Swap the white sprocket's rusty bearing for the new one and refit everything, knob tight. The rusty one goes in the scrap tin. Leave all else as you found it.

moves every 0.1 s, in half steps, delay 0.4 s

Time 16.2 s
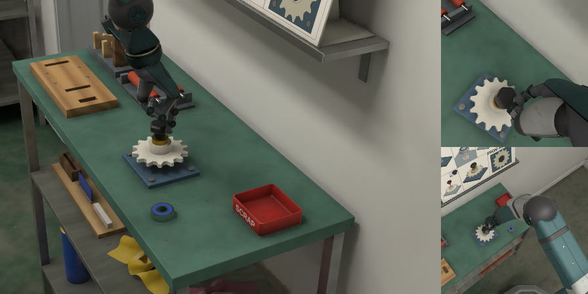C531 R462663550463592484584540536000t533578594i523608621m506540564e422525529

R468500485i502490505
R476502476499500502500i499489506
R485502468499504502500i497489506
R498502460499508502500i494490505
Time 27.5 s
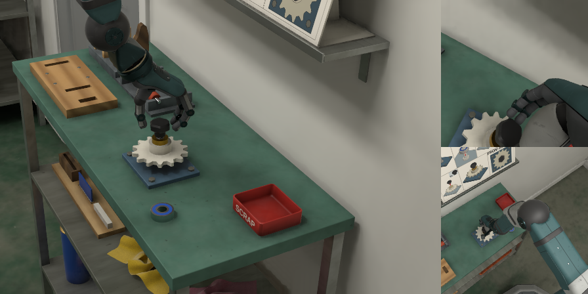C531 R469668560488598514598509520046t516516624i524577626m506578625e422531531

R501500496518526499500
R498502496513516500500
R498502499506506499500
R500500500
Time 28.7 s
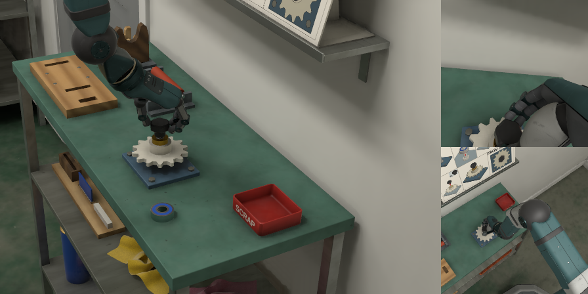C531 R469668560495593537599509492031t515523624i524568625m506570625e423532530

Rt502520494i498490497m499490496
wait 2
R500498500490488500500t502526492i498487496m500488495
R500498500482476501500t503529491i498486496m500486495
R500498503477470500500t502530490i498485496
R500498503477468500500
R499498504478468498500
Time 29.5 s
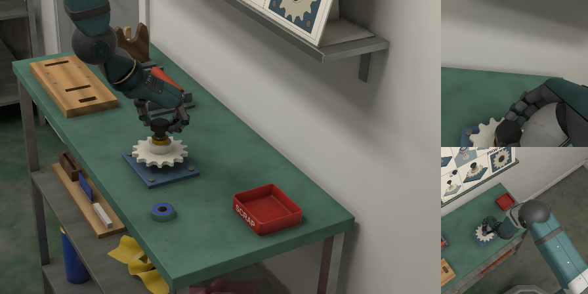C531 R469668560495593536599509493031t515523624i524568625m506570625e423532530

R499498504480468497500
R498500503480468497500t501527491i498486496m500487495
R499500502481468495500t500520494i499489497m500490496
R499500502481468495500
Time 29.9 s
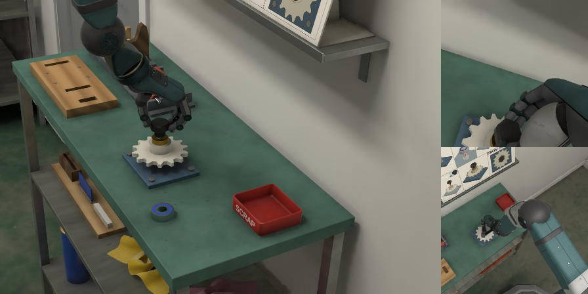C531 R469668560489597520599509513030t516523624i524568625m506569625e423531531

R499500502482468494500t500523493i498488497m500489496
R497500500483468492500t500522493i498489497
R496500502483468492500t500520495i498490498m500490497
R497500500483468492500t501523493i498488497m500489496
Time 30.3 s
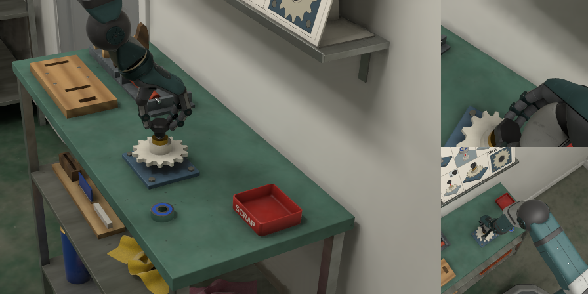C531 R469668560490599502593508536030t516523624i525568625m506570625e422530532

R497502500485468490500t502526492i497486497m500487495
R497502500486470489500t501520495i498490498m500489496
R496502499484470488500t502523493i498488497m500488495
R496502499484468488500t502526491i498486496m500486494
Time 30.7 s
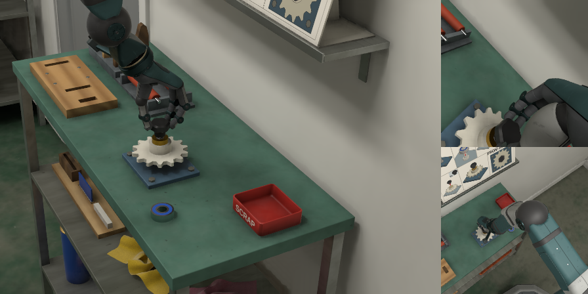C531 R469668560497599489583508555030t515524624i525568625m506570625e421530534

R496502499484468485500t503529490i497485496m500485494
R497502498485468483500
R498502496487470484500
R499498494490482490500
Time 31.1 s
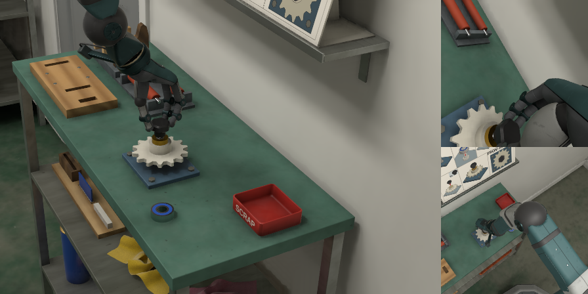C531 R469668561509597480570508571030t514524624i525568625m506570625e420530535

R501496496
R504496495498498499500
hold
R505498494
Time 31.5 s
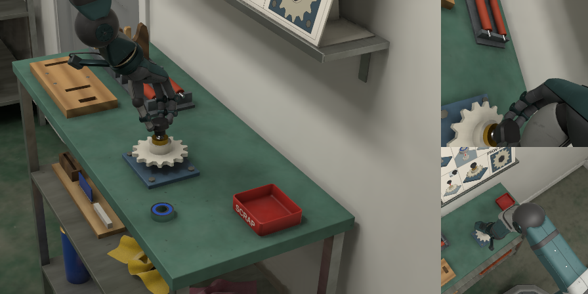C531 R468667561523594474556509582030t515524624i524568625m506570626e420530536

hold
R505496494
R505486494
R505476494
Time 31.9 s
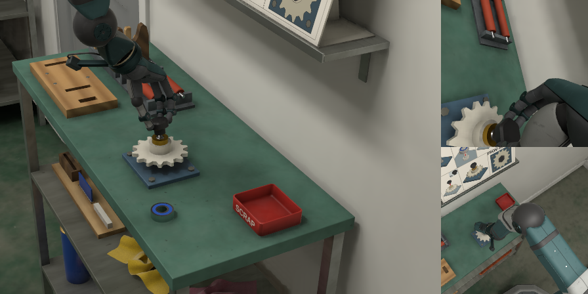C531 R468667561524593474555509583030t516525624i524569625m506570626e420530536

R505480494
hold
hold
hold
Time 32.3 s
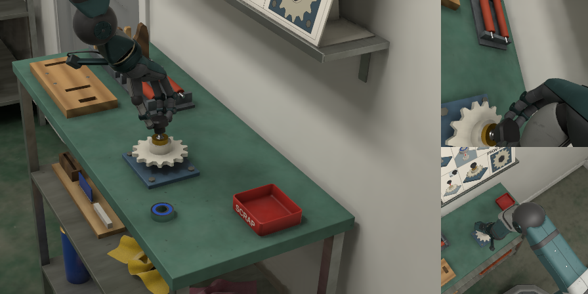C531 R468665561524593474555509583029t515525624i524568625m506570625e419528536

R522498520504506501500
R546498541509510502500
R567500560512514504500
R574502568513516506500
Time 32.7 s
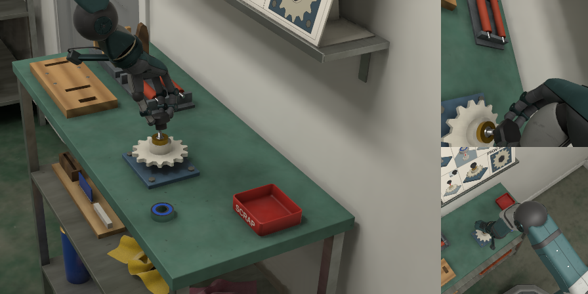C531 R468664560524593474556509583029t515525624i524568625m506570625e419527535

R576506572515516504500
R571518568515516504500
R555548553510512503500
R536576536507508501500
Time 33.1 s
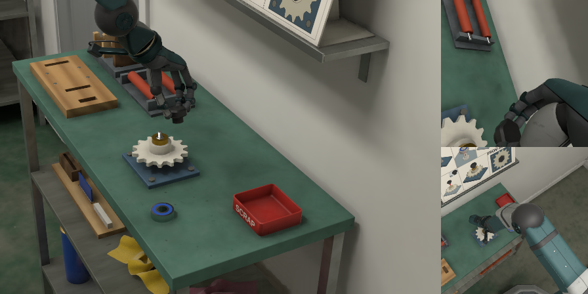C531 R478664569520596478562505579029t515525624i524568625m506570625e420531537

R515586517
R503576505503502500500
R499556502501500498500
R497540500
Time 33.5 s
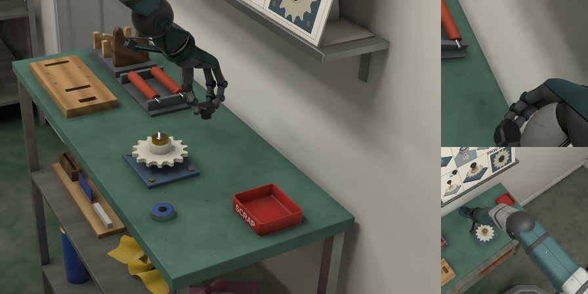C531 R492673582514598485569501572029t515525624i524568625m506570625e421550539

R498520499
R498508499
hold
hold
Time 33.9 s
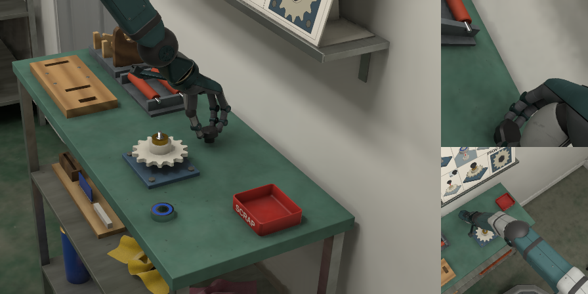C531 R492684583514598485570501572029t515525624i524568625m506570625e420563539

Rt500515496i499492498m500492497
Rt501500500i500500501m500499500
Rt500498500i500502500m500502500
Rt500496500i500504500m500504500
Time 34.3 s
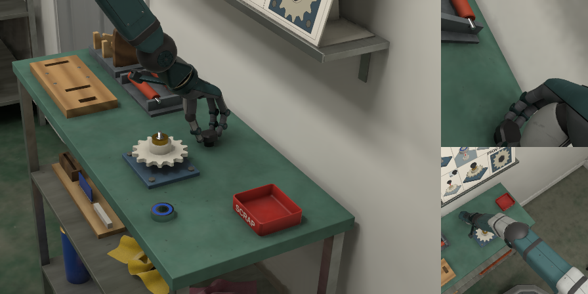C531 R492686583515598486569500572029t515525624i524568625m506570625e419565539

Rt500492500i500510499m500509500
Rt500492500i500510499m500509499
Rt500495501i499506500m501504500
hold
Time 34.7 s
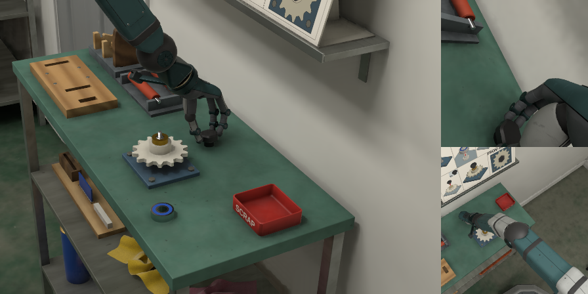C531 R492686583515598486569500572035t515521624i524570626m506572625e419565539

hold
Rt501501500i500499500m500499500
hold
hold
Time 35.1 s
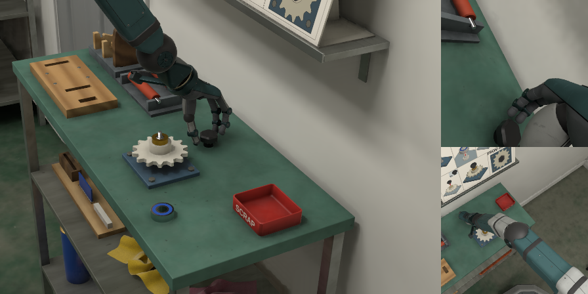C531 R492686583515598486569500572050t515514624i524579625m506579625e419565539

R500466500
R500434497500502500500
R488410486503506502500
R471414469506512505500t500504500i500496500m500496500
R450436448512522507500t500505500i500498500m500498500
R433468430515530510500t500503500i500497500m500497500
R425490418517532511500t500506499i500497499m500497499
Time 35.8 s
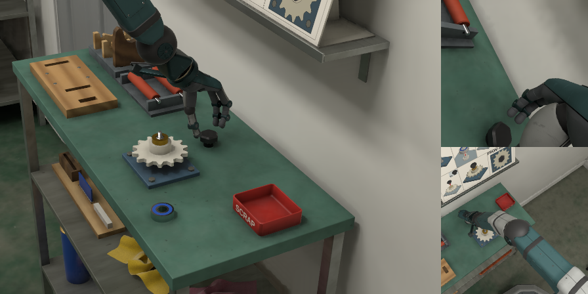C531 R492680583515598486570500572048t515515624i524578625m507579625e420558539

R426500419517532511500t499500500i500499500m500499500
R439518435514528508500t500506499i500497499m500497499
R457534454509520507500t500498500i500500501m500500501
R479542475
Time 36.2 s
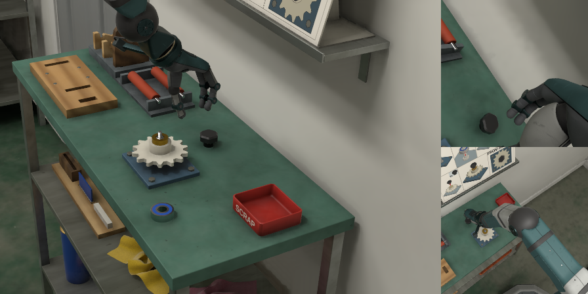C531 R483667574510599492579497561042t515519624i524576625m507576625e421538537

R493538489
R500524497
hold
R500500500
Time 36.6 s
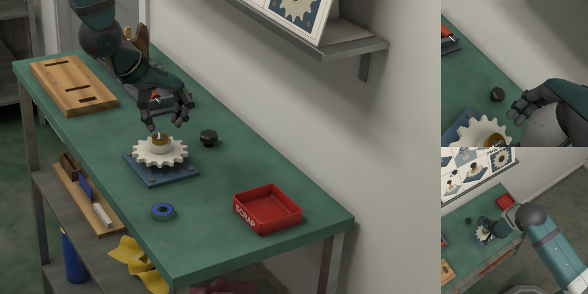C531 R470670561504600501589496545035t515523624i524573625m506573625e422534533

Rt500505500i500493499m500493499
R500500500t500511500m500488499
Ri500494500m500492500
Rt500503500i500496500m500495500
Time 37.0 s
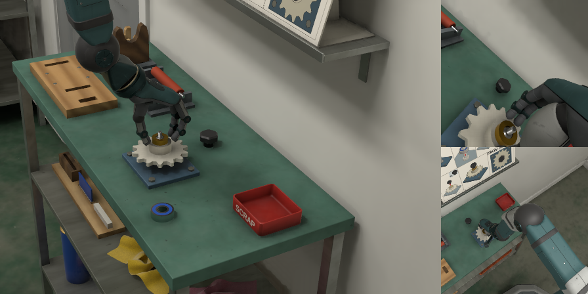C531 R469675560503600501590497544039t515520624i524574626m507574626e423538533

Rt500500499i501500500m500499500
Rt500507498i500497499m500496498
Rt501515496i499495498m499493497
Rt502519495i498492497m499491496
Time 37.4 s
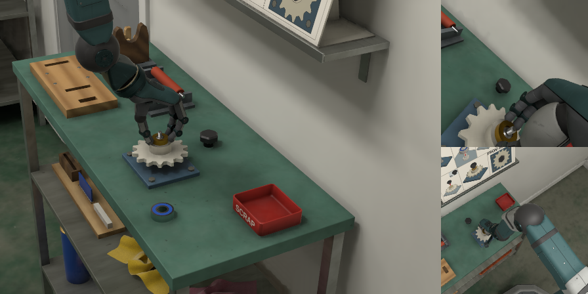C531 R469675560503600501590497544027t515526625i524568626m507567626e423538533

Ri499492498
R500496500t501517496
R500482500
R500464500
R500458500
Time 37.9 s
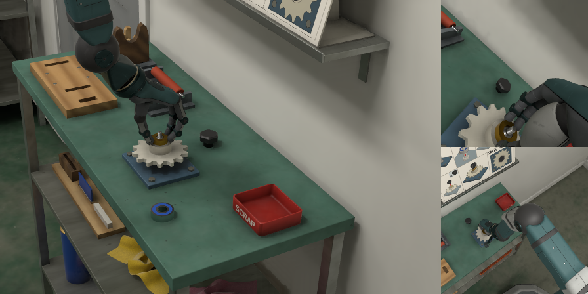C531 R469675560503600501590497544025t515526624i524567625m506566625e423538533

R500462500
R500478500
hold
hold
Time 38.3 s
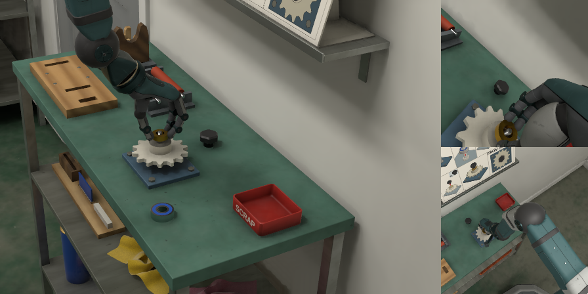C531 R469670560503600501590497544024t515527624i524567625m506566625e422533533

hold
R516500470500508500500
R534500438500516500500
R548502410500522500500
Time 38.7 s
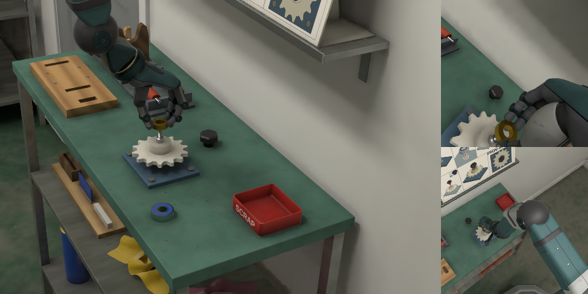C531 R469667560503600501590497544024t515527624i524567625m506566625e422530533

R551510403500522500500
R544538412500520500500
R533568432500514500500
R518588461500508500500
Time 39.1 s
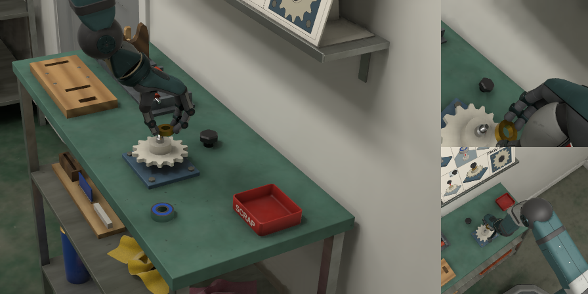C531 R475667550503600501593497536024t515527624i524567625m506566625e425531526

R508588483
R501568496
R500544497
R500520497
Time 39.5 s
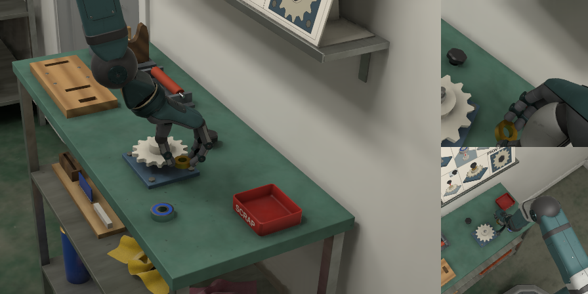C531 R481676536502600501597498526024t515527624i524567625m506566625e428538519

hold
R500500500
hold
Rt500512497i498493498m500494498
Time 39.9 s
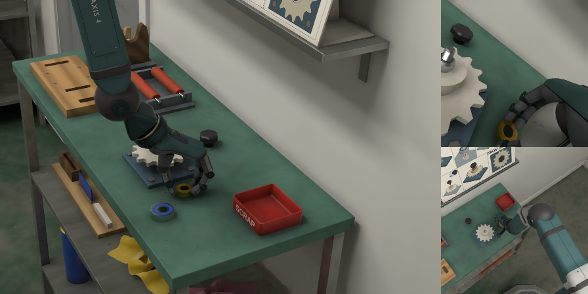C531 R482689535502600501597498525024t515527624i524567625m506566625e430552518

Rt500504499i499498499m500498499
Rt500499500i500501500m500501500
Rt500497500i501503500m500503500
Rt500496500i501505500m500505500
Rt500494500i500507500m500508500
Ri499504500m500506500
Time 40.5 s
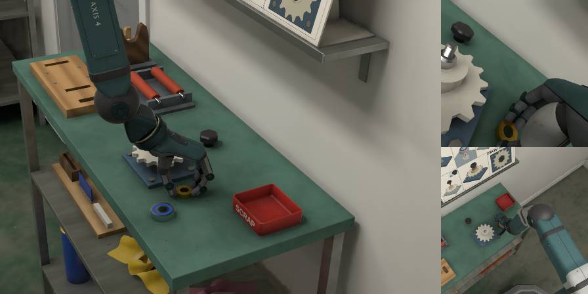C531 R482689535503600501597497525025t515526624i524567625m506566625e430553518

Rm501503500
hold
hold
hold
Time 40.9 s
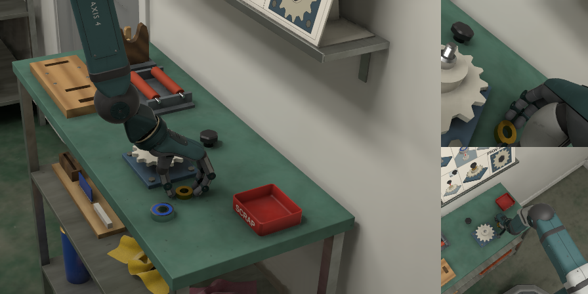C531 R482689535503600501597497525037t515521624i525573625m506573625e430553518

R500466500
R499432502
R496404512500498500500
R485402526500494500500t500495500i500505500m500505500
R471424556500486500500
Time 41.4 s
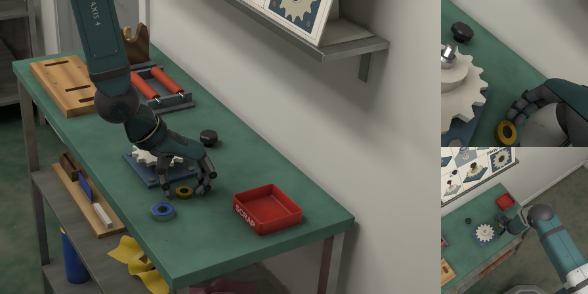C531 R482689535503600501597497525040t515519624i524574625m507574625e430551518

R456458585500480500500
R449486600499478502500
R451504594499478502500
R465530567500486500500
